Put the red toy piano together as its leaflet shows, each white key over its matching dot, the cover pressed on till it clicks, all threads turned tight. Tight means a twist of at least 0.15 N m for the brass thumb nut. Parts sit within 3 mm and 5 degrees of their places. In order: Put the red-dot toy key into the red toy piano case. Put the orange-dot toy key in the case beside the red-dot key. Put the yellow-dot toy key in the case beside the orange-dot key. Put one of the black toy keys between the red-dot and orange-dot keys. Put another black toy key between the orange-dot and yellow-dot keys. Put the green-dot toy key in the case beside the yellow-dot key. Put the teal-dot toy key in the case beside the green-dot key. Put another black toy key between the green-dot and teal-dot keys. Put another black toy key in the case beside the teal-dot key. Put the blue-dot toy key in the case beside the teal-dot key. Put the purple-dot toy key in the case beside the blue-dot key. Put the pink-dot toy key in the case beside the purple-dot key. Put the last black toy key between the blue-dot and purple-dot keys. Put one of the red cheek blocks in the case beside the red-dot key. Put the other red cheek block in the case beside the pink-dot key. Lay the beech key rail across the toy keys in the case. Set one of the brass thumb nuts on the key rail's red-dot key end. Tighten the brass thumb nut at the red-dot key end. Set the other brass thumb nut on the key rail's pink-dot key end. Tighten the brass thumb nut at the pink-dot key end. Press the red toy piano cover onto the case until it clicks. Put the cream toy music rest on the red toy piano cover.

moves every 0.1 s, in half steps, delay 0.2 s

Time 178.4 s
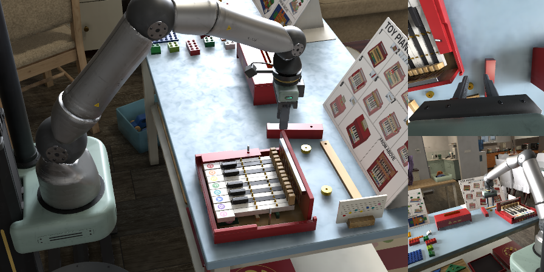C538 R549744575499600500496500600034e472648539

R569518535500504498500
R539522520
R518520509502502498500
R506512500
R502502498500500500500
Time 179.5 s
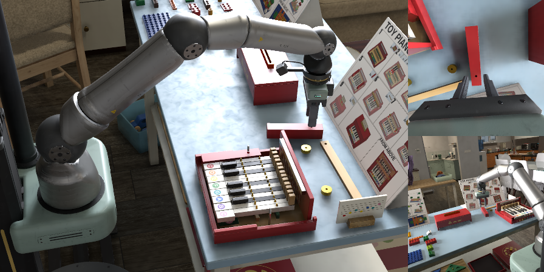C538 R567749584500600500501500600034e488665547

hold
R500506500
R500520500
R500528500
R500526500
R500520500
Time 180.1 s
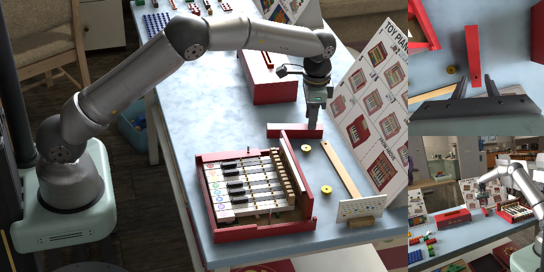C538 R567753584500600500501500600039e489666547

hold
hold
hold
R500500500500500498460
hold
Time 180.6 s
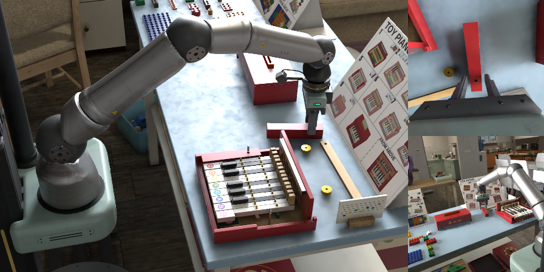C538 R567756584500600500501500600039e490667548

hold
hold
R500490500
R500472500
R500446500
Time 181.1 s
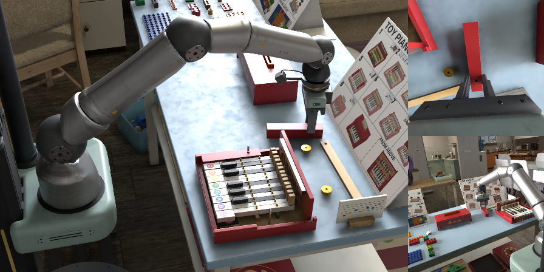C538 R567755584501600500501500600026e489666548

R500422500
R496406492
R491404480500498502500e479474483
R484420457500496502500e473468471
R473448433500496500500e462460460
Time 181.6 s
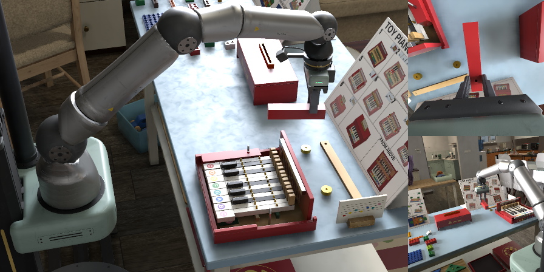C538 R566733582501600500501500600026e484660546

R466472416500494500500e454456454
R464490408500494502500
R462502406500494502500
R462504404500494500500
R462502404498494500500
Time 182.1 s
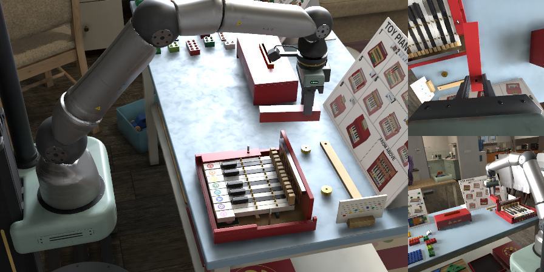C538 R559726562501600500496500600026e475651536

R462502406498494502500
R464502406500494502500
R464502406500494500500
R462502406500494500500
R462502406500494502500
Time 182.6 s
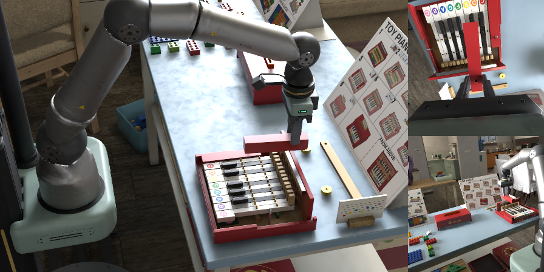C538 R548727535501600500490500599026e463643527

R462504404500494502500
R462504404500494500500
R466512412500494500500
R471530425498494500500
R478540447
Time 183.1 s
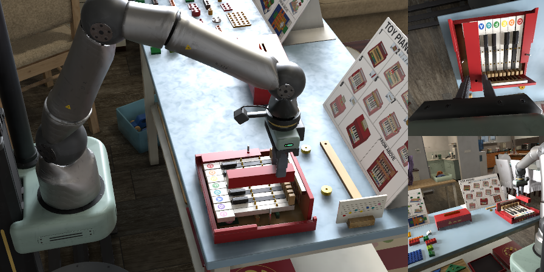C538 R537729507501600501483500599026e452639519

R489536474
R498524492500500502500
R500512500
hold
hold
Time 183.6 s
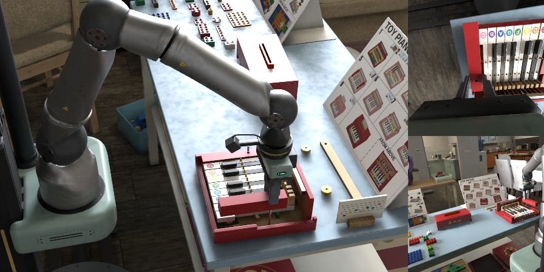C538 R534737499500600500482500598026e453640516

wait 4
R498502500
R496504500
R496508500500502502500
R500514500498502504500
R502516502496500504500
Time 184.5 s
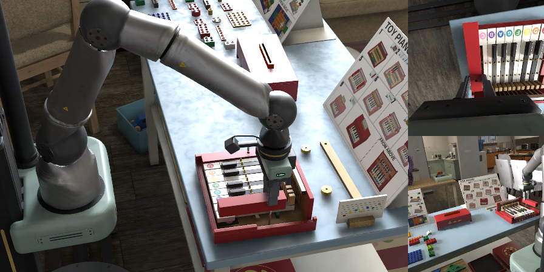C538 R533738500500600500482500598026e454640516

R502516502496500504500e508506492
R502516502
R500518500
R498516500
R500516500502500500500
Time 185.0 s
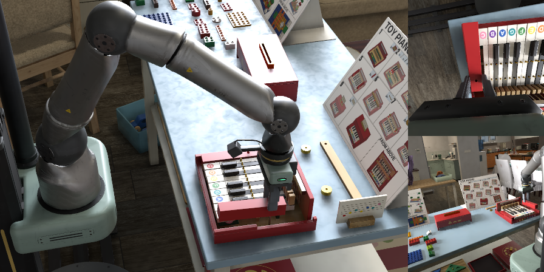C538 R534743500497600497482502598026e456642515

R500516500
R498514500502500500500
R498508500
hold
hold
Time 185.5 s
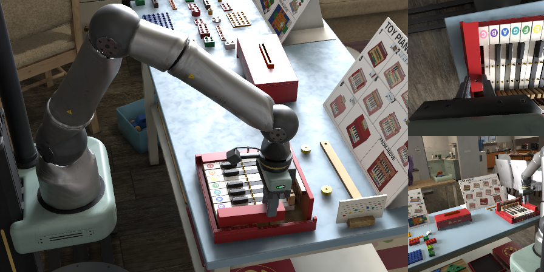C538 R533746500497600499482501598026e458643514

R500506498502500500500
R500512498502500498500
R498516498
R498516500500500498500
R500514500
R500512500500500500500
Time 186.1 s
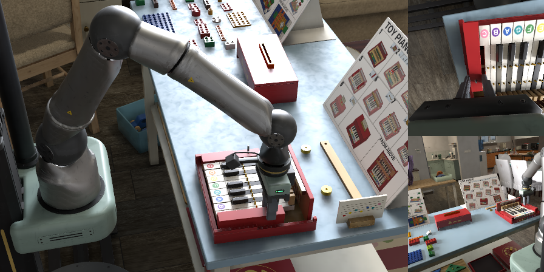C538 R533749500499600500482500598026e458643513

hold
R500502500
hold
hold
R500500500500500500510
R500500500500500500508
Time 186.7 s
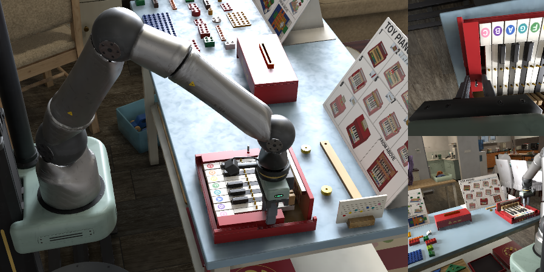C538 R533752500499600500482500598026e459644512

hold
hold
R500496500
R500478500
R502458502500498500500
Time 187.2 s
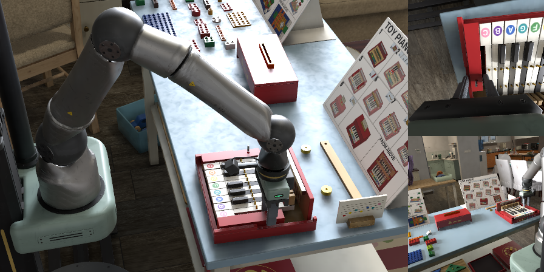C538 R533751499499600500482500598034e459644512

R514434511500486498500
R529422523500472500500
R550440540500454500500
R570470555500436500500
R579494561500426500500
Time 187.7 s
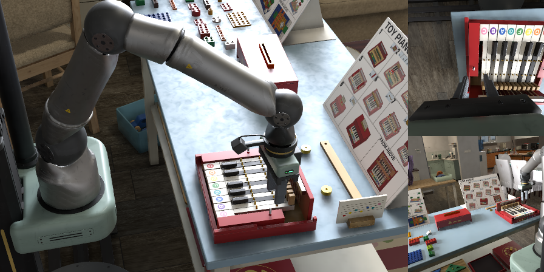C538 R540735505500600500462500592034e457642515

R581506566500424500500
R583512566500426500500
R581512566500426500500
R581510566500424498500
R581512564500426498500
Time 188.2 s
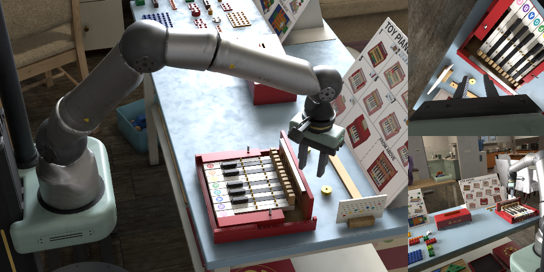C538 R562736523499600500410499544034e476654514

R577524561500430498500
R572542557500434500500
R552560540500452500500
R533574525500470498500
R516558511500486498500
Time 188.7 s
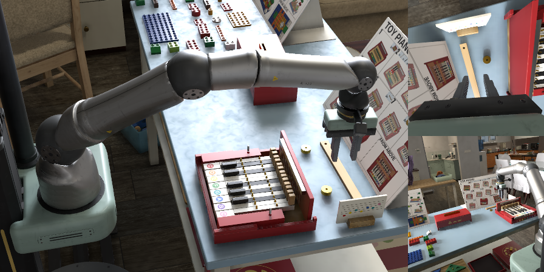C538 R582745538499600500401499483034e495674520

R506538504500496498500e508516492
R500518500
hold
hold
hold
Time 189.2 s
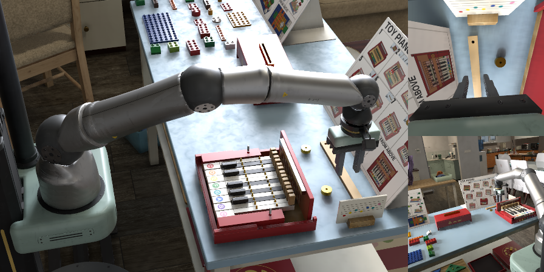C538 R584755540500600500403500476034e497679520

hold
R500514498
R500528496500500502500
R500532498
R500524500
R500514500
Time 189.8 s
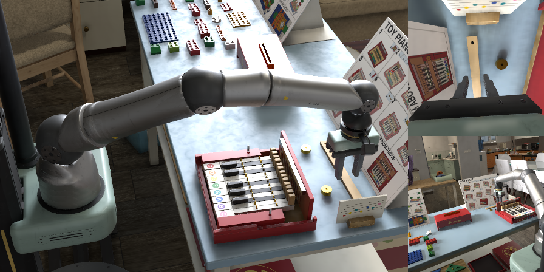C538 R584758539500600500403499476034e498680519

hold
hold
hold
R500498500500502500465
hold
R500500500500500500500
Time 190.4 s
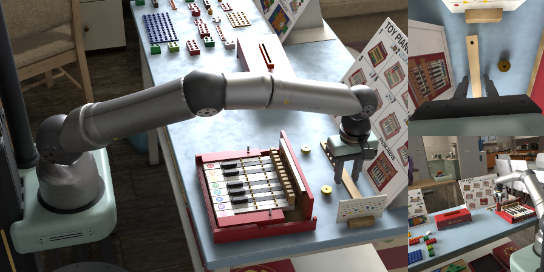C538 R584761539500600500403500477026e499681519

hold
R500490500
R500470500
R500442500
R500418500
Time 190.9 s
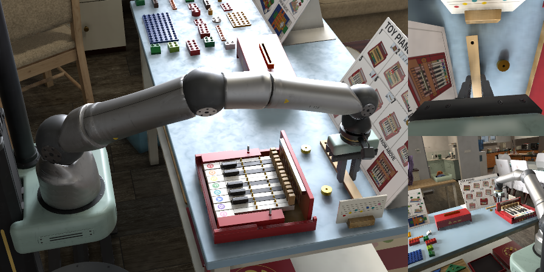C538 R584758539500600500403500477021e498680520

R492406498
R476406493
R453424482
R427452473500502500500
R411478468
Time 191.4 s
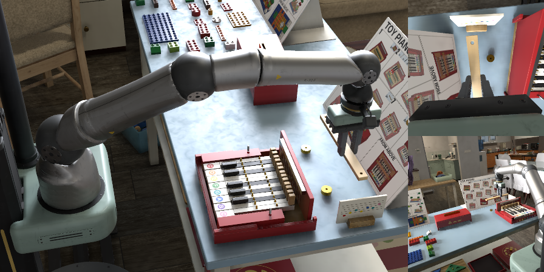C538 R580736538500600500403500477021e493672520

R405494466500502500500e417430464
R405502464500504502500
R403504464
R403504466502502500500
R405504464
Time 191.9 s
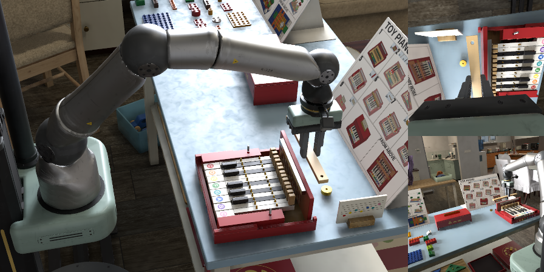C538 R553733528500600500402500480021e467649511

R413516466500502502500
R427534473
R451542482500502500500
R478536491
R496524498
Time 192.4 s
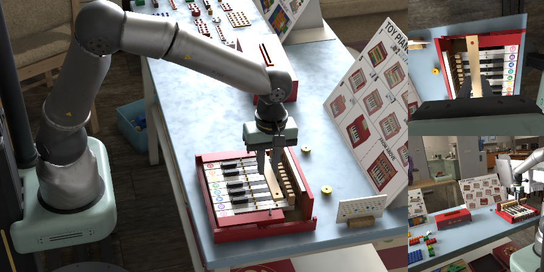C538 R531739520501600500402501481021e450640512

hold
R500502500
hold
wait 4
R500502502500500502500
R498504502
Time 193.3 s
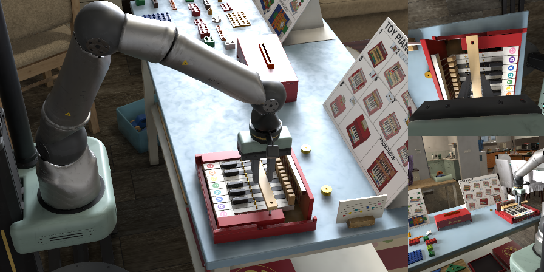C538 R531742519501600500402501482021e451640512

R498510500502500500500
R500516500504500496500
R500518498504500496500
R498514498504500494500
R498512498
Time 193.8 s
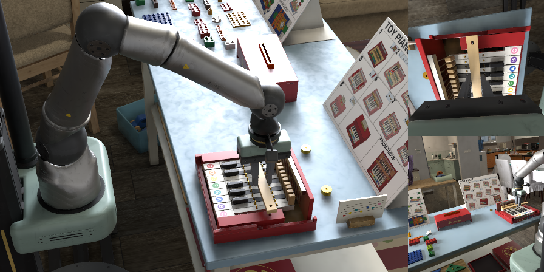C538 R531746519501600502402502482021e452641511

R498510500
R498512500
R498512500
R500510500496500506500
R500508502494500510500
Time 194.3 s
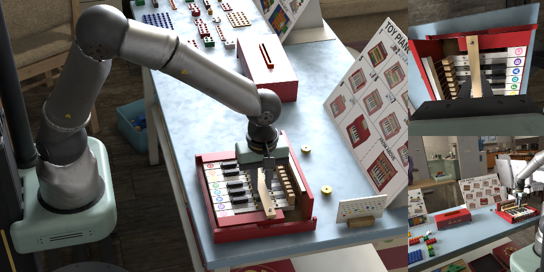C538 R531749519504600504402504482021e452641510

R500504502496500506500
hold
R500500500500500500500
hold
R500500500500500500514
hold
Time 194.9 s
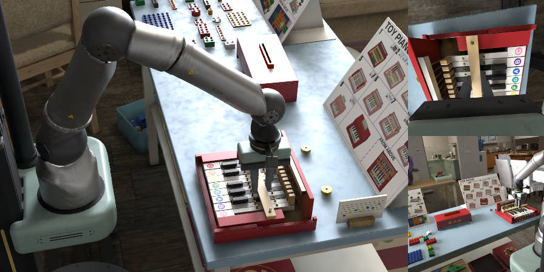C538 R531750520499600500402499482021e455642510

hold
hold
R500498500
R500480500
R502458502500498500500
R508432510500490500500
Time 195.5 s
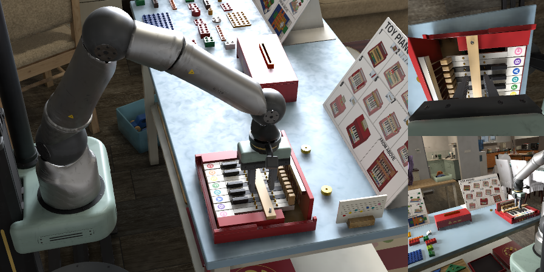C538 R530749520499600500402499482035e454642511

R517416523500480500500
R532432547500460500500
R549460572500440500500e536518494
R559488583500430500500
R558502585500426500500
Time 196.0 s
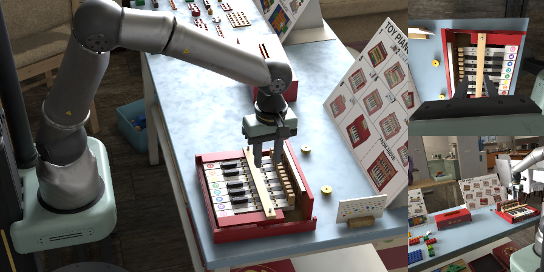C538 R536731527500600500409499459035e454641513

R560508587500426500500
R560510587500426498500
R558514587500426498500
R556518585502428500500
R551540572502438500500
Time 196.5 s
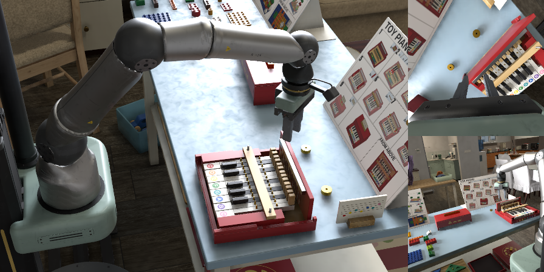C538 R552732551500600499458499409035e475654515

R542564558500450498500
R525580535500470498500
R511584515500488498500
R502566502500496498500
R500540500
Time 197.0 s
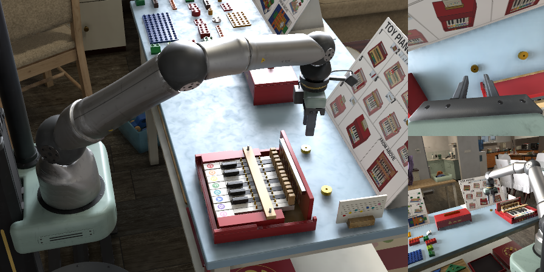C538 R563748567500600500503500400035e490668519

R500518500
hold
R500500500
hold
hold
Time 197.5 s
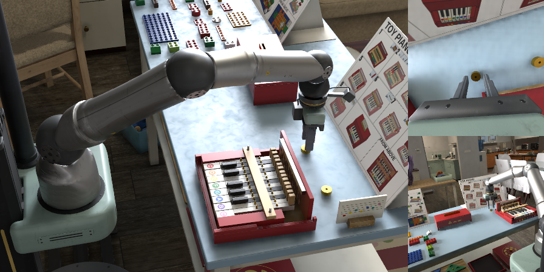C538 R563756567501600500504500400035e491670519

R500500500500500500504
hold
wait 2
R498506500
R496518500502500502500
R496526500
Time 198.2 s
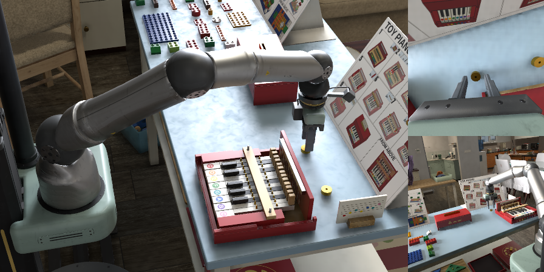C538 R563756567501600500504500400039e491670519

R498526500
R498518502
R500510500
R500502500
R500500500500502500500
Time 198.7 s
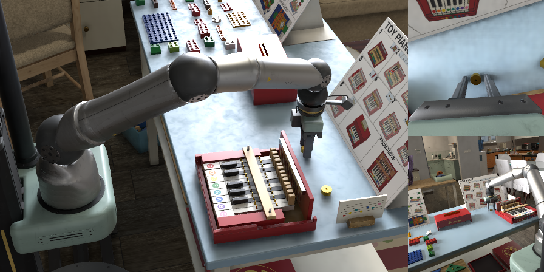C538 R563761567500600500504500400039e493672519

hold
hold
R500498500500500500461
hold
R500500500
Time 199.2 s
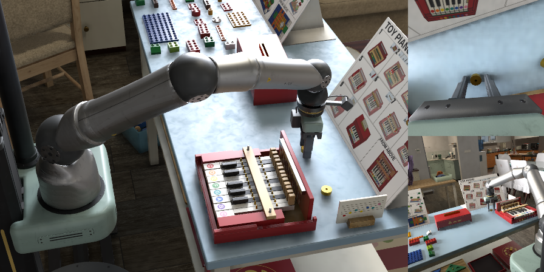C538 R563761567500600500503500400030e493672519

hold
R500490500
R500474500e496494496
R500448500e490486496
R500424500
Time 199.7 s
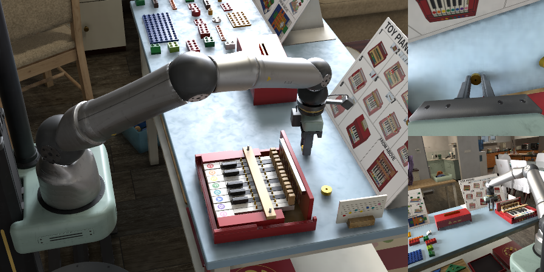C538 R563759567500600500503500400023e492671518

R492408498
R482406493
R463422484
R437448477
R419474470
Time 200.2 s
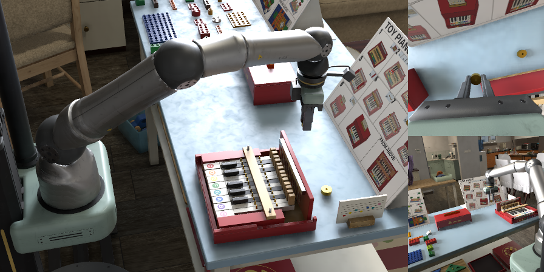C538 R558736566500600500503500400023e483661517

R411492466
R409504466500502500500
R409508466
R419518470
R435536475
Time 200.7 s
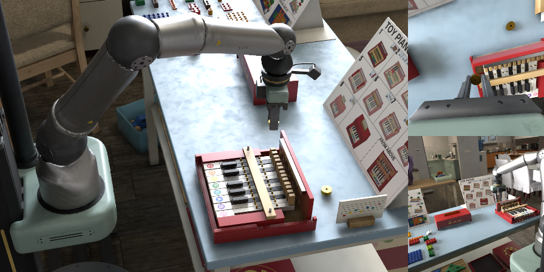C538 R534734557501600500502500400023e461645512

R459544484e480494491
R480536493e502504490
R494522498
R500508500
hold
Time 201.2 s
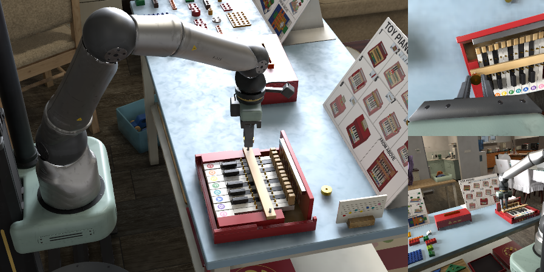C538 R524743553500600500502500400023e456643510

hold
R500500500
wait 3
R500502500498500500500
R500506502
R500510502
R500514500
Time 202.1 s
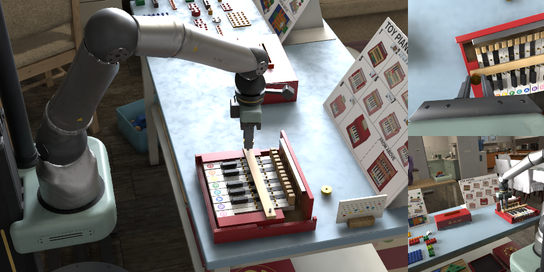C538 R524743553500600499502499400023e456643510

R500516500
R500516500
hold
hold
R500502500500550500500
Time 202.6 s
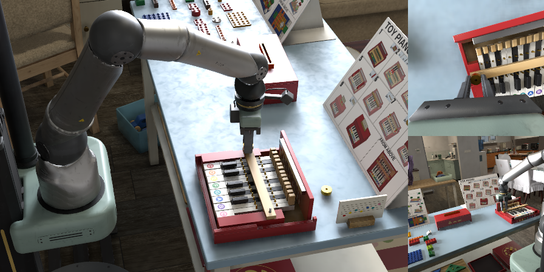C538 R524747553500600500502500400023e458644510

R500502500500600500500
R500502498500616500500
R500502498500616500500
R500502498500618502500
R500502498500618502500
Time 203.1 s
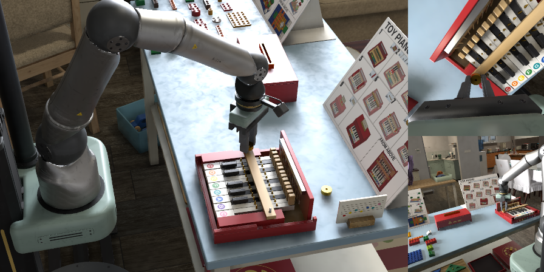C538 R524747553500600500428500430023e456641518

R498502496500616500500
R498502496498616500500
R498502496500618502500
R496502496500618502500
R496502496500616502500e495498516
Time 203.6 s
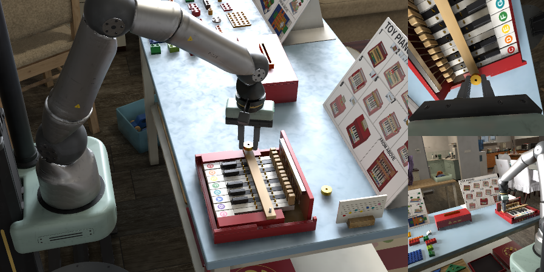C538 R525747554500600501406500535023e454638527

R496502496500616502500
R494502498500616502500
R494502498500616502500
R494502498502618502500
R494502500502618502500
